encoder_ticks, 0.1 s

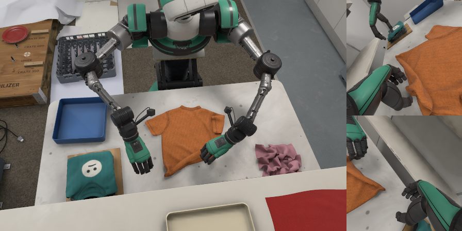R joints 101 47 -75 80 79 -63 8, 694 -211 128, 1 0 -100, 91 42 1, 45, tips 15 17 125, 21 77 126, 4 77 125, -13 78 122, -28 80 110. L joints 98 30 -81 67 106 -64 -45, 654 73 55, 0 0 -100, -26 97 0, 46, tips 15 -16 125, 21 -77 125, 4 -77 125, -13 -78 122, -28 -79 110. Torso joints 123. Base. Camera 1097 -156 1093, -53 7 -85, 10 99 2
3201,2583,1196,2959,2947,1334,2139,45,15,17,125,21,77,126,4,77,125,-13,78,122,-28,80,110,3165,2395,1131,2808,3257,1322,1534,46,15,-16,125,21,-77,125,4,-77,125,-13,-78,122,-28,-79,110,123,0,0,2048

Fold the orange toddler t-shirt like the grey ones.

3201,2582,1196,2958,2947,1334,2139,46,15,16,125,21,77,126,4,76,125,-13,78,122,-28,80,109,3159,2390,1133,2800,3258,1321,1520,46,15,-16,125,21,-77,125,4,-77,125,-12,-78,121,-28,-79,110,123,0,0,2048
